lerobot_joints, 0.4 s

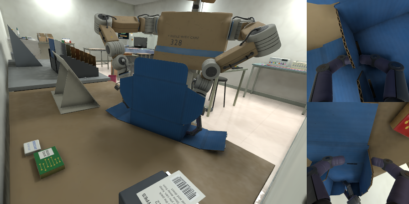R joints 88 38 -122 102 -33 2 -25, 372 -165 23, 4 45 -89, -100 9 0, 48, tips 0 -32 130, 0 32 131. L joints 83 12 -124 93 -40 -44 -130, 477 120 4, 59 -8 -80, -35 -92 -17, 0, tips 0 9 128, 0 -8 130. Torso joints 521. Base. Camera 1021 177 352, -87 -33 -38, -38 92 8
{"right_j1.pos": 88.2, "right_j2.pos": 38.0, "right_j3.pos": -122.0, "right_j4.pos": 101.7, "right_j5.pos": -33.0, "right_j6.pos": 2.5, "right_j7.pos": -24.6, "right_grip.pos": 38, "right_thumb_x.pos": 0.0, "right_thumb_y.pos": -32.5, "right_thumb_z.pos": 130.1, "right_index_x.pos": 0.0, "right_index_y.pos": 31.9, "right_index_z.pos": 130.7, "left_j1.pos": 83.2, "left_j2.pos": 11.5, "left_j3.pos": -124.5, "left_j4.pos": 92.8, "left_j5.pos": -40.1, "left_j6.pos": -43.9, "left_j7.pos": -130.1, "left_grip.pos": 0, "left_thumb_x.pos": 0.0, "left_thumb_y.pos": 9.3, "left_thumb_z.pos": 128.1, "left_index_x.pos": 0.0, "left_index_y.pos": -7.5, "left_index_z.pos": 129.8, "t1.pos": 521.3, "forward.pos": 0.0, "left.pos": 0.0, "turn_left.pos": 0.0}

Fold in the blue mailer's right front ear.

{"right_j1.pos": 85.7, "right_j2.pos": 28.9, "right_j3.pos": -120.6, "right_j4.pos": 85.0, "right_j5.pos": -31.7, "right_j6.pos": 11.2, "right_j7.pos": -26.2, "right_grip.pos": 38, "right_thumb_x.pos": 0.0, "right_thumb_y.pos": -32.5, "right_thumb_z.pos": 130.1, "right_index_x.pos": 0.0, "right_index_y.pos": 32.0, "right_index_z.pos": 130.6, "left_j1.pos": 81.6, "left_j2.pos": 10.9, "left_j3.pos": -124.7, "left_j4.pos": 92.0, "left_j5.pos": -39.9, "left_j6.pos": -46.3, "left_j7.pos": -133.5, "left_grip.pos": 0, "left_thumb_x.pos": 0.0, "left_thumb_y.pos": -2.1, "left_thumb_z.pos": 121.3, "left_index_x.pos": 0.0, "left_index_y.pos": 15.1, "left_index_z.pos": 115.0, "t1.pos": 519.3, "forward.pos": -0.1, "left.pos": 0.0, "turn_left.pos": 0.0}
